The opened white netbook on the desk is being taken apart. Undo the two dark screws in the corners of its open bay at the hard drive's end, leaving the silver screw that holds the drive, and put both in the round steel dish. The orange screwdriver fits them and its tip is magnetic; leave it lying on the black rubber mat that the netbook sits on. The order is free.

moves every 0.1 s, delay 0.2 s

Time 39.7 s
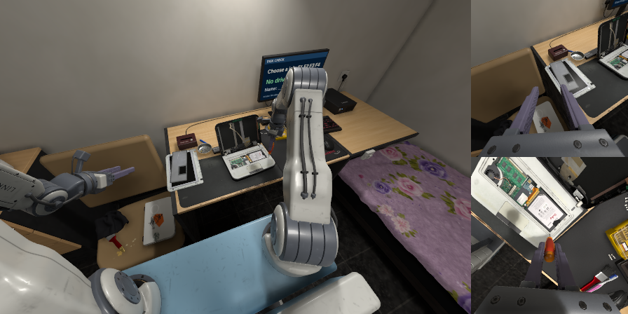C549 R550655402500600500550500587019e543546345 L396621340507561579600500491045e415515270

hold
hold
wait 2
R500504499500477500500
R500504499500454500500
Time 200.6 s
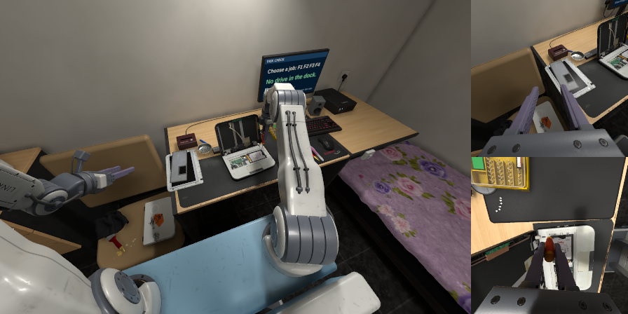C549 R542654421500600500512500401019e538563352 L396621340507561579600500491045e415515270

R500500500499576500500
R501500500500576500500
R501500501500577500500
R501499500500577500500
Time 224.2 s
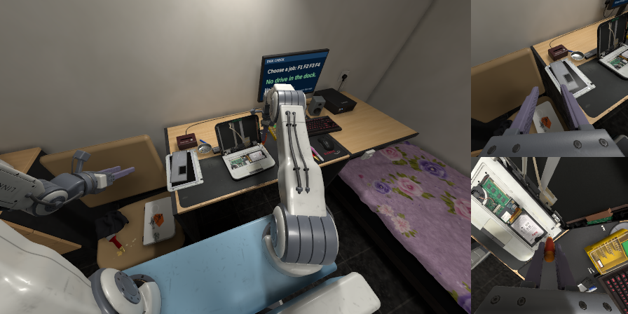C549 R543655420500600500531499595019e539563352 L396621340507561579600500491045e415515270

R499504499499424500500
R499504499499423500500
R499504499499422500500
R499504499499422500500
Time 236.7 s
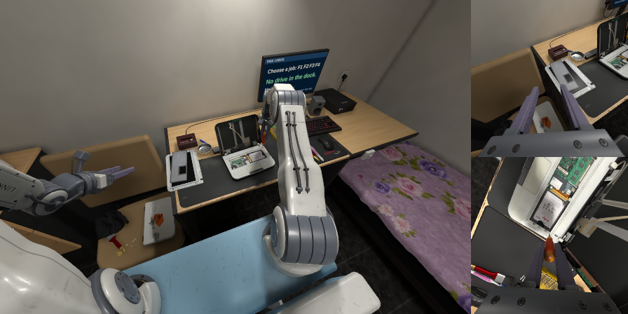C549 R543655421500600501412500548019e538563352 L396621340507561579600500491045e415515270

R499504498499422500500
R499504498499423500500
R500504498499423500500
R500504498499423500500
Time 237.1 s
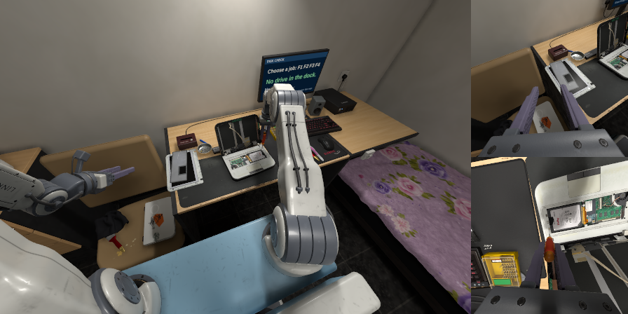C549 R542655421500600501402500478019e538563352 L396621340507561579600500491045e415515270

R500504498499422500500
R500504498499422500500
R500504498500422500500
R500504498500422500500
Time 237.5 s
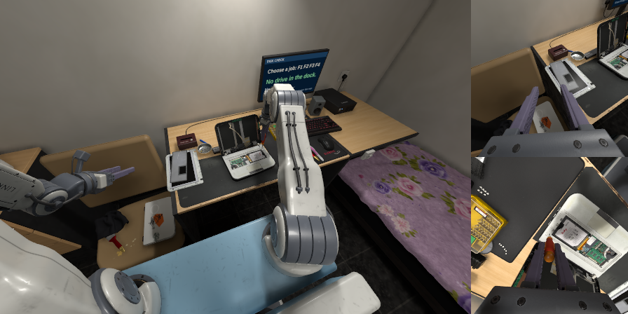C549 R542655421500600500449500414019e538563352 L396621340507561579600500491045e415515270

R500504498500422500500
R500504498500422500500
R500504498500422499500
R500504498500423500500
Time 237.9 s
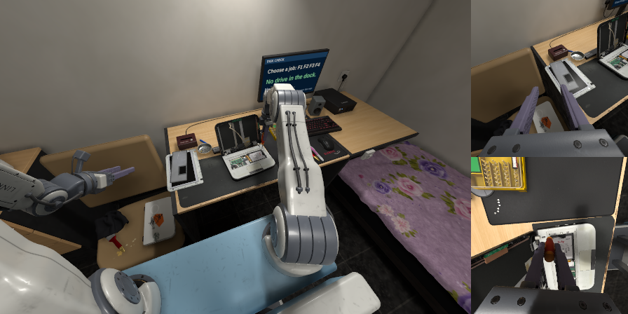C549 R542655420500600500527501404019e538563352 L396621340507561579600500491045e415515270

R501503499500426500500
R501499500499445500500
R501495501500471500500
R500494501500508500500
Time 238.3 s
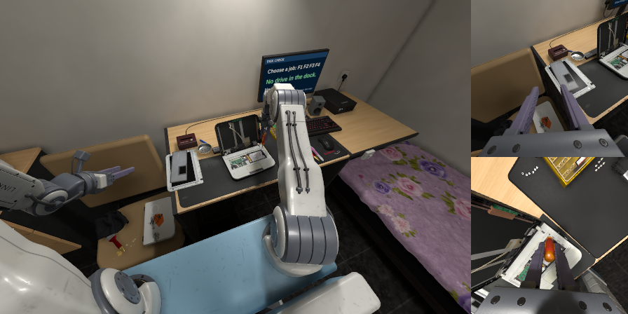C549 R542654420500600500591500458019e538563352 L396621340507561579600500491045e415515270

R500494501500539500500
R500497501500561500500
R500499501500570500500
R500501501500574500500
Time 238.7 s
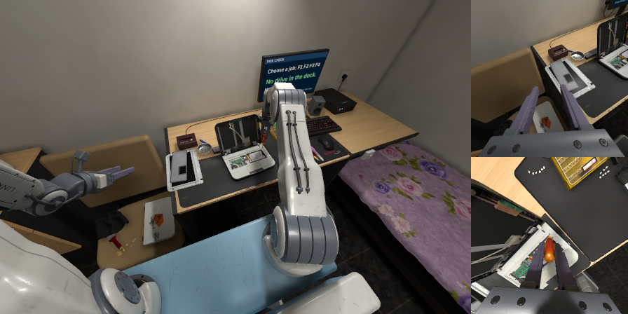C549 R542653420500600500584500446019e538562352 L396621340507561579600500491045e415515270

R500501501500575500500
R500501500499576500500
R500501500499576500500
R500501500499577500500
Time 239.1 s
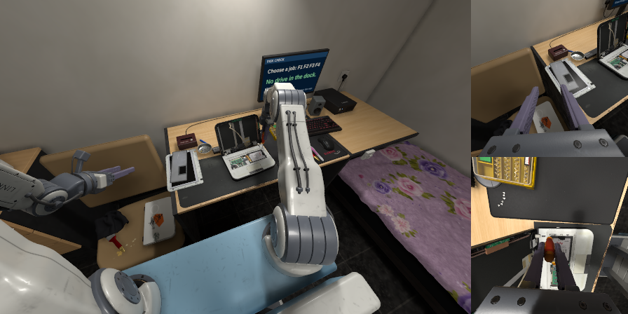C549 R542653421500600500522501402019e538563352 L396621340507561579600500491045e415515270

R500501500500576499500
R500500500500576499500
R500500500500576499500
R501499501500576500500
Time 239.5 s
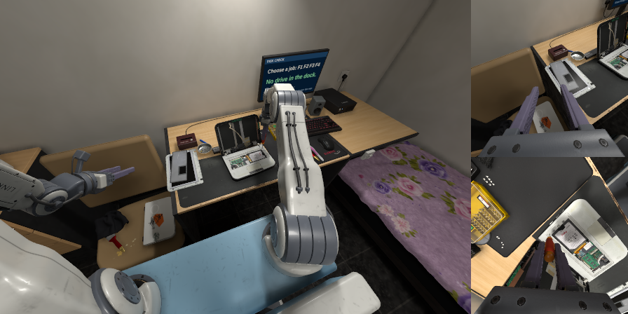C549 R542654421500600500444500417019e538563352 L396621340507561579600500491045e415515270

R501500500500577500500
R501500500500577500500
R501500500500577500500
R501500500500576500500
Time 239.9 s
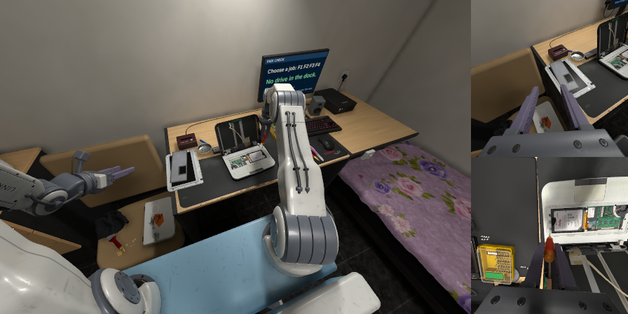C549 R543654421500600500401500484019e538564352 L396621340507561579600500491045e415515270

R500499500500576500500
R500500499500576500500
R500500499500576500500
R500500499500576500500
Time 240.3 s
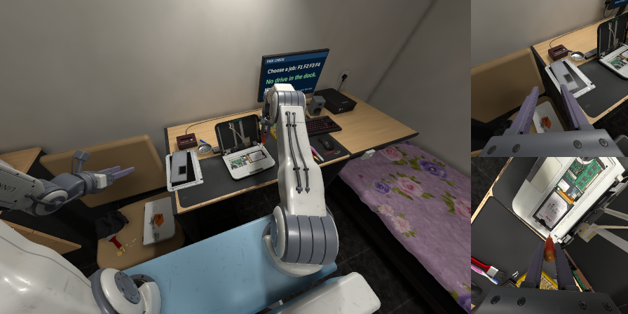C549 R543654421500600500427500569019e539564352 L396621340507561579600500491045e415515270

R500500500500576500500
R500500500500576499500
R500502499500573499500
R500504498500554499500
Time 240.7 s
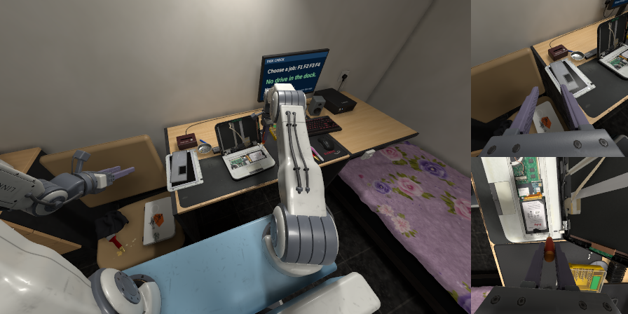C549 R543654421500600500489500599019e539563352 L396621340507561579600500491045e415515270

R500507498500532500500
hold
R500505499
hold
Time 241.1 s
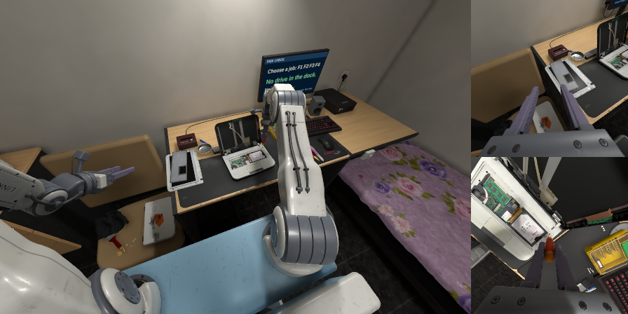C549 R543655420500600500544500590019e539563352 L396621340507561579600500491045e415515270

hold
hold
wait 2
R500500500
R500497500
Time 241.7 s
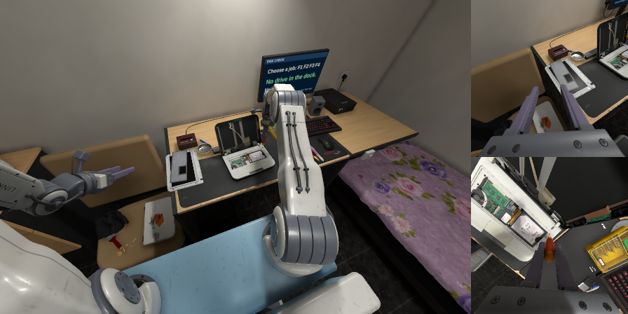C549 R543655420500600500546500589019e539563352 L396621340507561579600500491045e415515270

hold
R500499500
R500503500
R499506499
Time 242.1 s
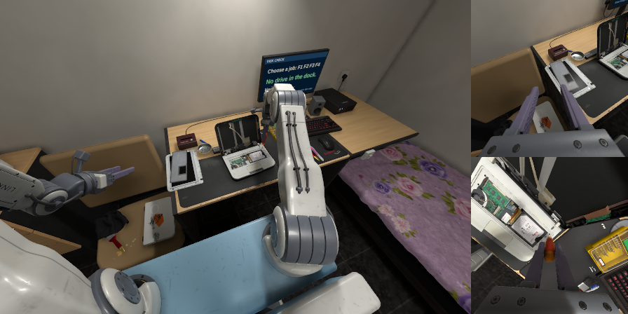C549 R543654420500600500546500589019e539563352 L396621340507561579600500491045e415515270

R499506499
hold
hold
hold
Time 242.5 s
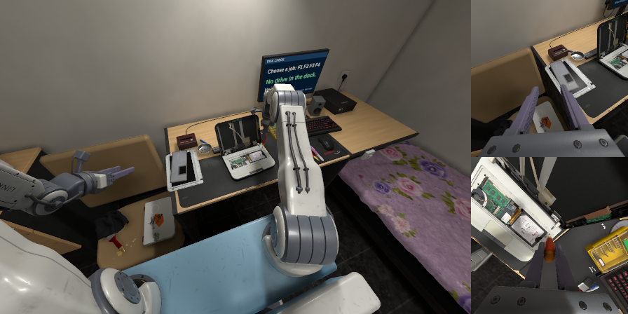C549 R543655420500600500546500589019e539563352 L396621340507561579600500491045e415515270

R500505499
hold
R500505499500491500500
R500504499500471500500
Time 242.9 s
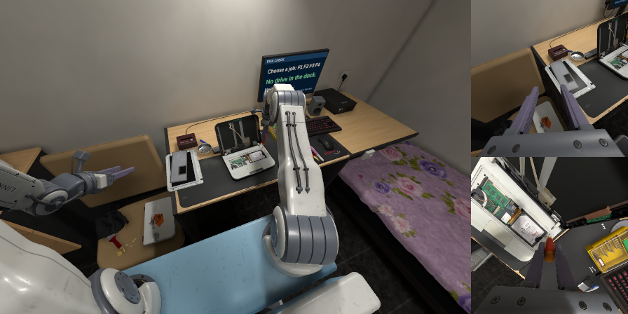C549 R543655420500600500546500589019e539563353 L396621340507561579600500491045e415515270

R499504499500449500500
R499504499500434500500
R499504499500427500500
R499504499499424500500
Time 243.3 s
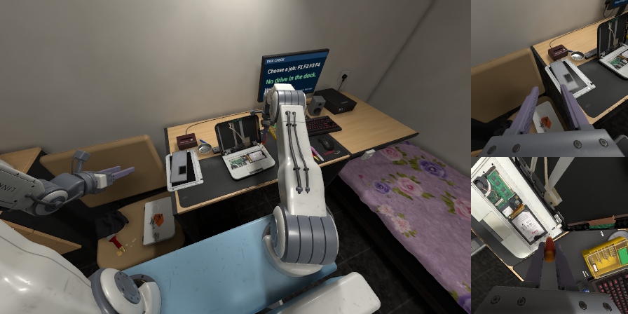C549 R543655420500600500525500597019e539563352 L396621340507561579600500491045e415515270

R499504499499423500500
R499504499499423500500
R499504499499423500500
R499504499499423500500
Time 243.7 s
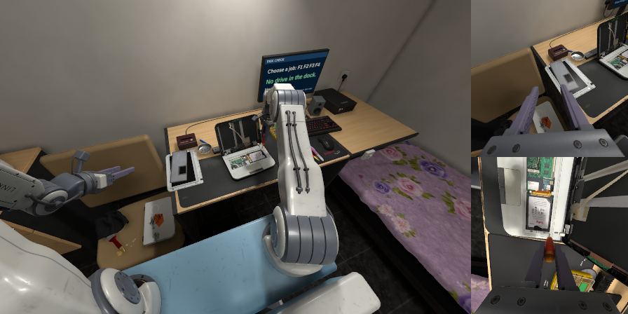C549 R543655421501600501450500586019e538563352 L396621340507561579600500491045e415515270

R500504499499423500500
R500504499499423500500
R500504499499423500500
R499504498499423500500
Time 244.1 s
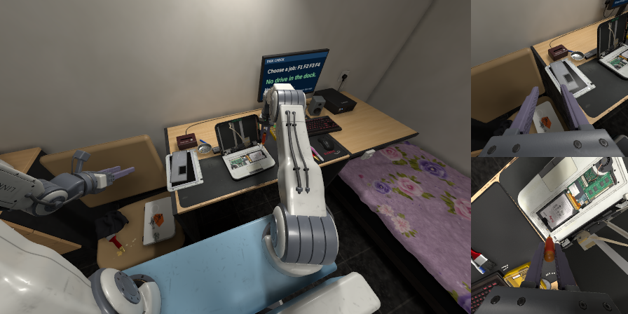C549 R542655421500600501403500523019e538563352 L396621340507561579600500491045e415515270

R499504498499423500500
R499504498499423500500
R500504498499423500500
R500504498499423500500
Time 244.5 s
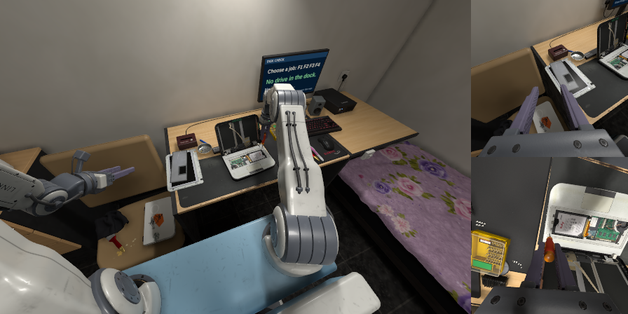C549 R542655421500600501417500445019e538563352 L396621340507561579600500491045e415515270

R500504498499423500500
R500504498500423500500
R500504498500423500500
R500504498500423500500
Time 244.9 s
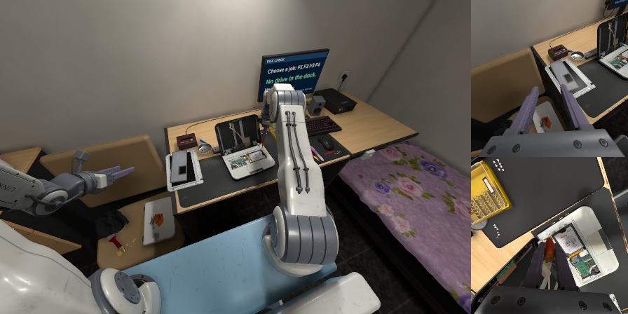C549 R542655421500600500483500401019e538563352 L396621340507561579600500491045e415515270

R500504498500422500500
R501504498500422500500
R501503499500431500500
R501500500499452500500
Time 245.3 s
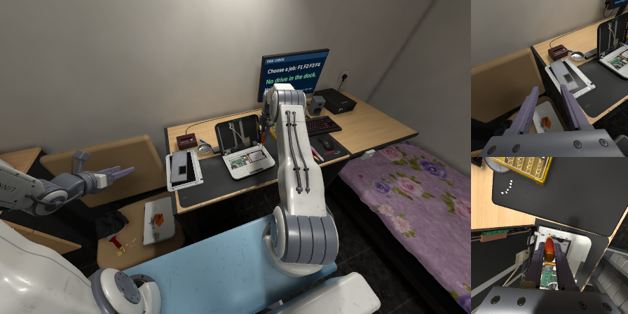C549 R542655420500600500560500420019e538563352 L396621340507561579600500491045e415515270

R500495501
R500490501
R500487501
hold
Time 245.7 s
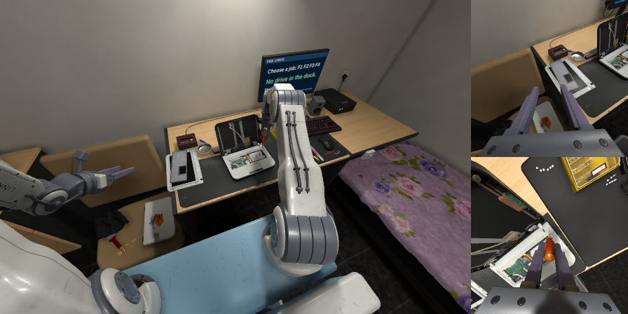C549 R542654420500600500595500467019e538563352 L396621340507561579600500491045e415515270

hold
R500498500
hold
R500499500
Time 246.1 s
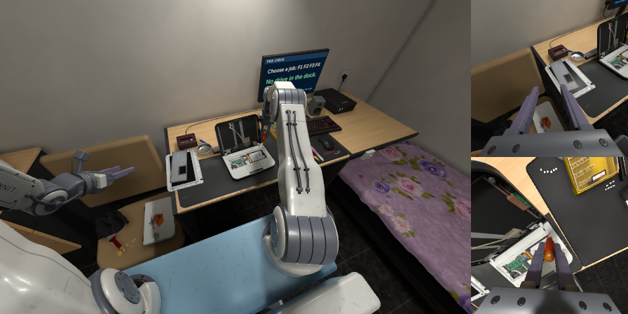C549 R542651420500600500596500470019e538562352 L396621340507561579600500491045e415515270

hold
hold
R500500500500521500500
R500501500500543500500
R500501500500561500500
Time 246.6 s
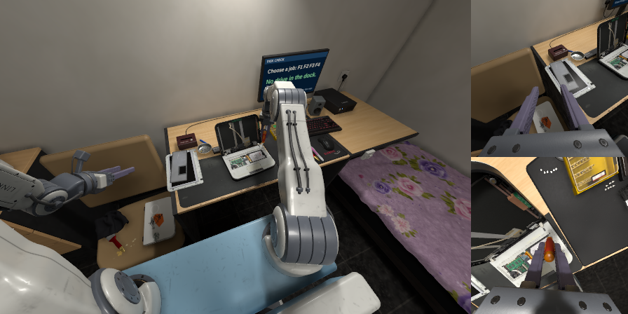C549 R542651420500600500594500467019e538562352 L396621340507561579600500491045e415515270

R500502500500568500500
R500502500500570499500
R500502501500571499500
R500502501500572499500
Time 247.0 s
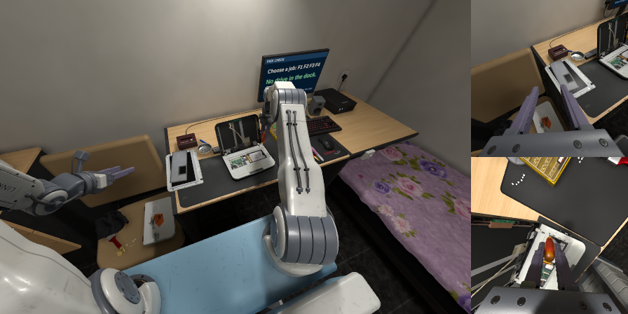C549 R542651420499600500561500421019e538562352 L396621340507561579600500491045e415515270

R500501501500572500500
R500501500500572500500
R500501500500572500500
R500502500500572500500
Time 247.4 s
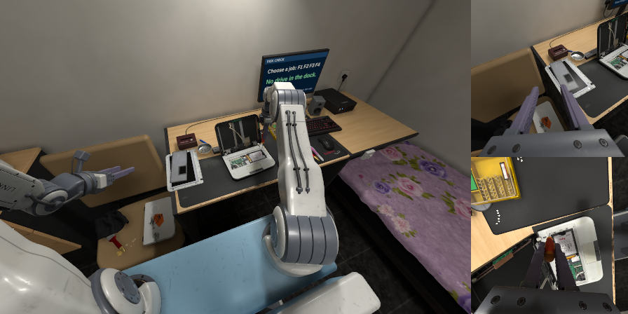C549 R542652421500600500489500401019e538562352 L396621340507561579600500491045e415515270

R500502500500572500500
R501502500500572500500
R501502500500572500500
R501502500500572500500
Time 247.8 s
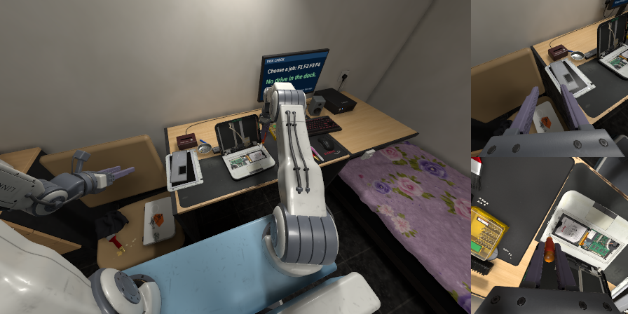C549 R542653421500600500417500444019e538563352 L396621340507561579600500491045e415515270

R501501500500572500500
R501501500500572500500
R500501500500572500500
R500502500500572500500
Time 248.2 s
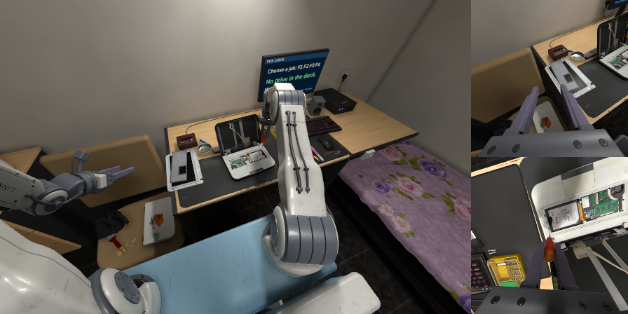C549 R543653421500600500400500507019e539563352 L396621340507561579600500491045e415515270

R500502500500572500500
R500501499500572500500
R500501499500569500500
R500504499500551500500
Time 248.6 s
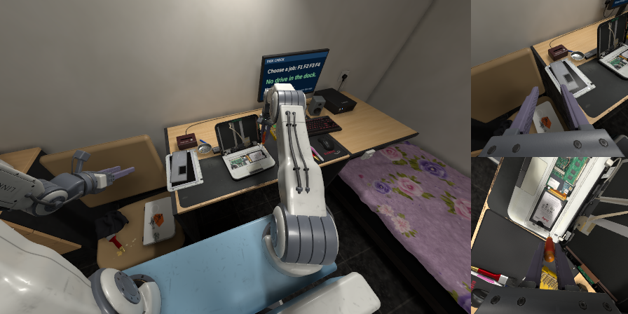C549 R543654421500600500434500575019e539563352 L396621340507561579600500491045e415515270

R500506498
R500507498
R500505498
hold
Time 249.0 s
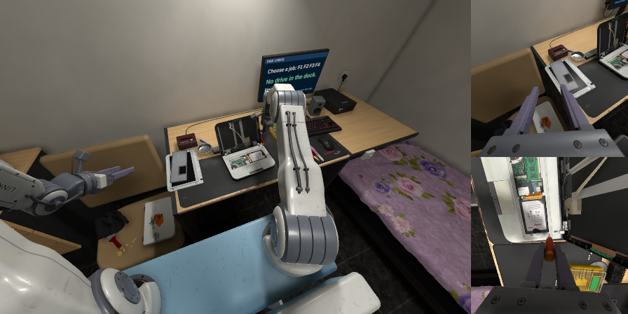C549 R543654420500600501481499598019e539563352 L396621340507561579600500491045e415515270

hold
R500505499499500500500
hold
R500505499499498500500
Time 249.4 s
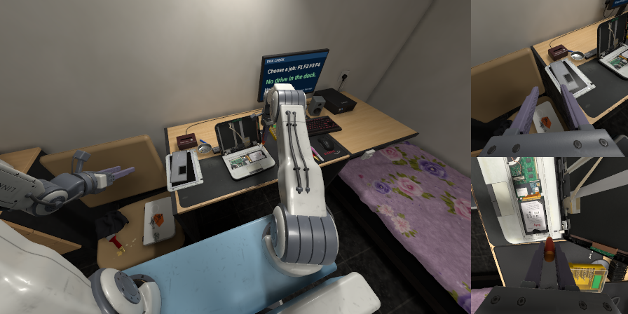C549 R543655421500600501482499598019e539563352 L396621340507561579600500491045e415515270

R500505498499482500500
R500504498500461500500
R499504498500443500500
R499504499500433500500
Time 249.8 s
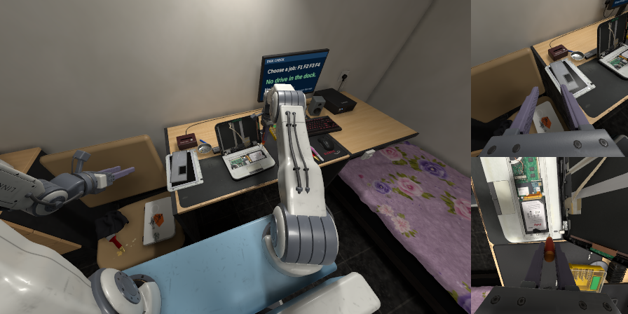C549 R543655421500600500475500597019e539564353 L396621340507561579600500491045e415515270

R499504499499429500500
R499504499499427500500
R499504499499427500500
R499504499499427500500
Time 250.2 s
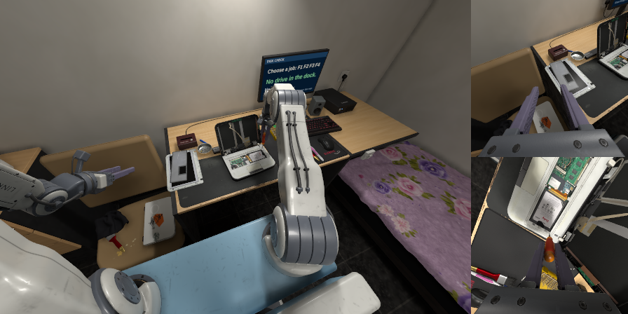C549 R543654421500600501414500552019e539563352 L396621340507561579600500491045e415515270

R499504499499427500500
R499504498499426500500
R499504498500426500500
R500504498500426500500
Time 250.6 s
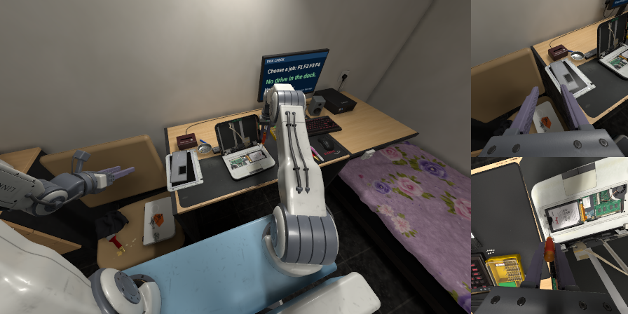C549 R542654421500600500401500487019e538564352 L396621340507561579600500491045e415515270

R500504498500427500500
R500504498499427500500
R500504498499427500500
R500504498499427499500
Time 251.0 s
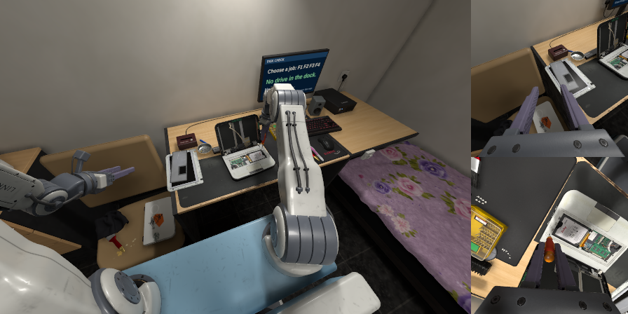C549 R542654421500600501446500416019e538563352 L396621340507561579600500491045e415515270

R500504498500426499500
R500504498500426500500
R500504498500426500500
R501504498499427500500
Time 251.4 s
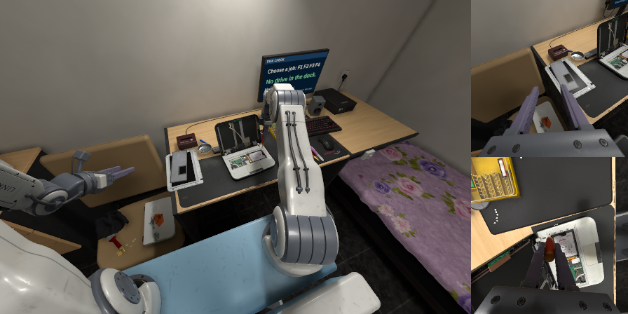C549 R542654420500600501510501400019e538563352 L396621340507561579600500491045e415515270

R501504498500427500500
R501504499500428500500
R500501500500444500500
R500498501499465500500
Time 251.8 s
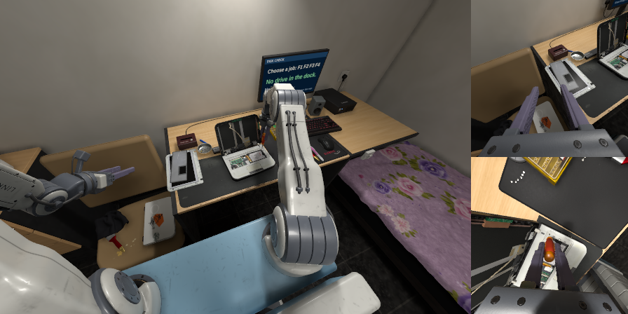C549 R542654420500600501576501435019e538563352 L396621340507561579600500491045e415515270

R500493501
R500488501500493500500
R500487501
hold
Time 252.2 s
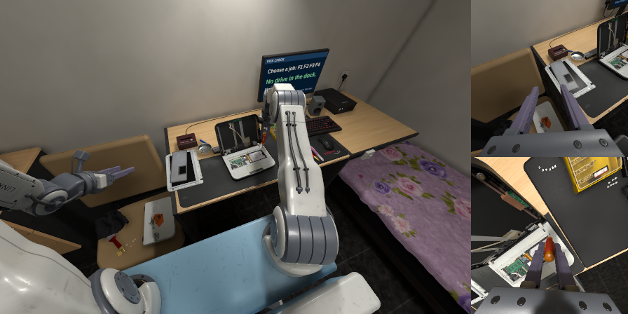C549 R542654420500600500595500469019e538563352 L396621340507561579600500491045e415515270

hold
hold
hold
hold
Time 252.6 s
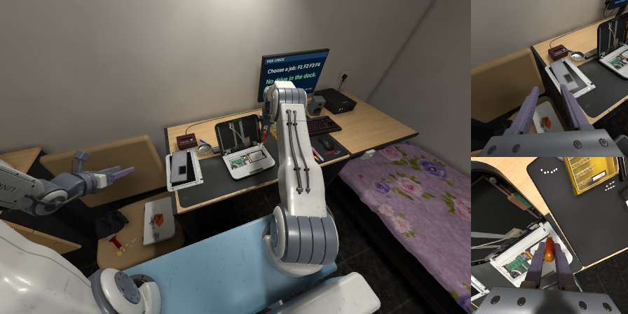C549 R542651420500600500596500471019e538561352 L396621340507561579600500491045e415515270

R498496498
R494492496
R486487492
R476484488501500499500
R464484482502499499500
R453484477503499499500
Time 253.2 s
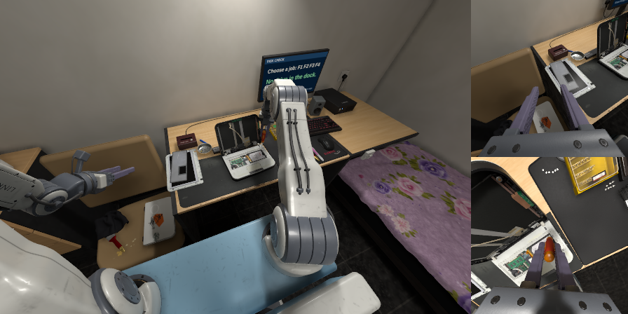C549 R541649419500600500596500471019e538559351 L396621340507561579600500491045e415515270

R446488473504499499500
R442492471504499499500
R439495470504499499500
R436496469505499499500
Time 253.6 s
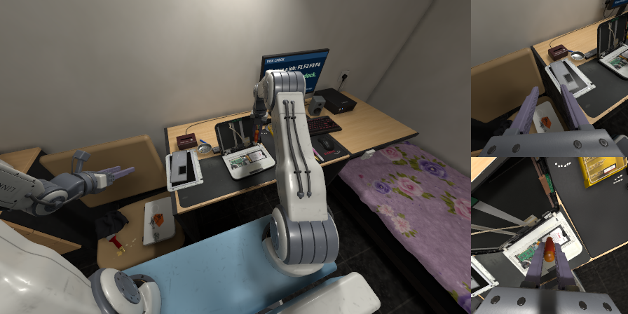C549 R528644414501600503596500471019e530547346 L396621340507561579600500491045e415515270

R434496468505499499500
R434497468505499499500
R434497470506499499500
R433498473507499498500
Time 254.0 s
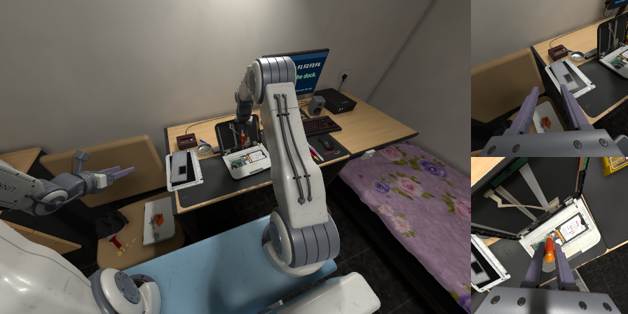C549 R506643403503600509596500473019e517537337 L396621340507561579600500491045e415515270

R433499478509499498500
R433501483511499498500
R434503490513499497500
R435505496515499497500
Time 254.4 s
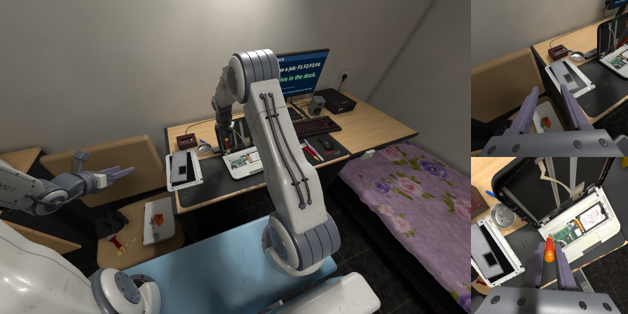C549 R488642396504599516596500473019e508534332 L396621340507561579600500491045e415515270

R440510502517499496500
R448514508519499496500
R459519514520499496500
R469522519520499496500
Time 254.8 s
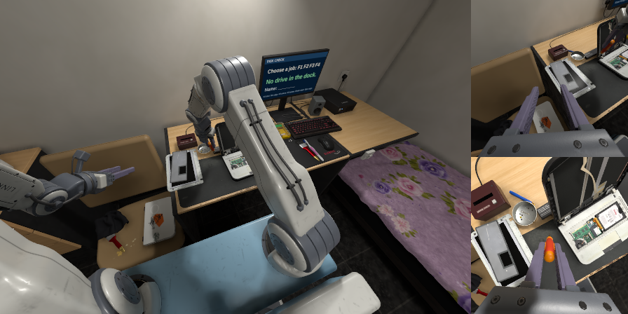C549 R468644393508595530597500475019e496537328 L396621340507562579600500491045e415515270

R479526522518500496500
R486528524515500497500
R493527522511500498500
R498524519
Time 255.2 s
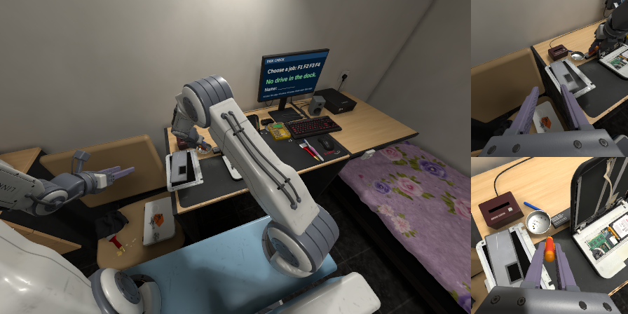C549 R456652399513585551597500475019e484549327 L396621340507561579600500491045e415515270

R500518514
R501513510
hold
hold
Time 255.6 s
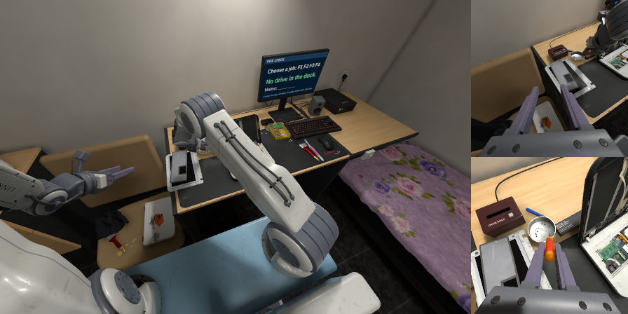C549 R455658405514581557597501475019e482555330 L396621340507561579600500491045e415515270

hold
hold
R502502504
R503505509
R504508513
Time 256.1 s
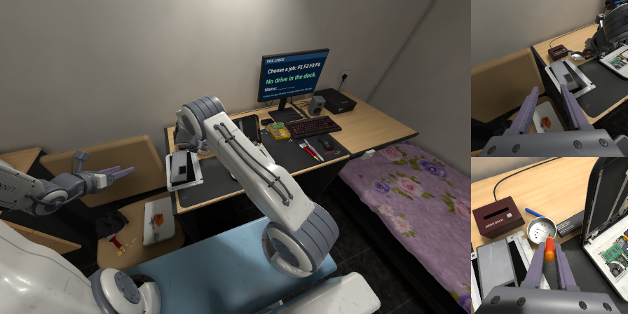C549 R455660406514581557597501475019e482558331 L396621340507561579600500491045e415515270

R503509515
R502508511
R501506506
R501503502499500500500
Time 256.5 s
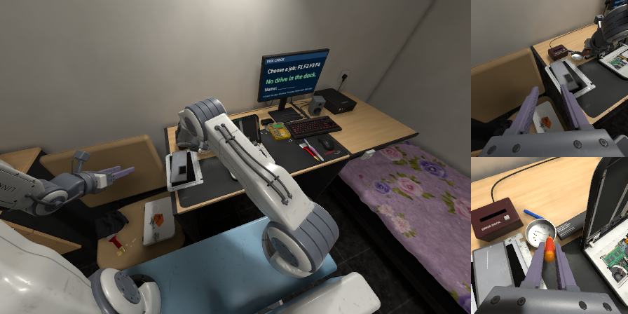C549 R456662409514581557597501475019e482560332 L396621340507561579600500491045e415515270

R500502499497500500500
R500501498496500501500
R499501497495500501500
R499500497495500501500
